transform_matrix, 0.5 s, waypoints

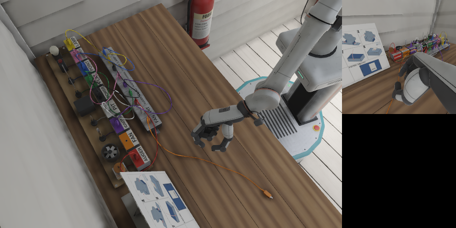R 693 285 90, 39 46 -80, 80 -60 5, 9, tips 24 45 155, 25 89 157, 9 61 105, -14 57 94, -31 55 84. Base. Camera 947 606 1119, -15 -44 -89, -94 33 0
matrix: 0.454 0.799 0.395 0.693 0.656 -0.599 0.459 0.285 0.603 0.050 -0.796 0.090; gripper: 0.009; thumb: 0.024 0.045 0.155; index: 0.025 0.089 0.157; middle: 0.009 0.061 0.105; ring: -0.014 0.057 0.094; little: -0.031 0.055 0.084
base: 0.000 0.000 0.000

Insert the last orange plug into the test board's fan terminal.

matrix: 0.040 0.996 0.077 0.626 0.812 -0.077 0.579 0.376 0.583 0.039 -0.812 0.091; gripper: 0.010; index: 0.024 0.088 0.157; little: -0.030 0.055 0.084
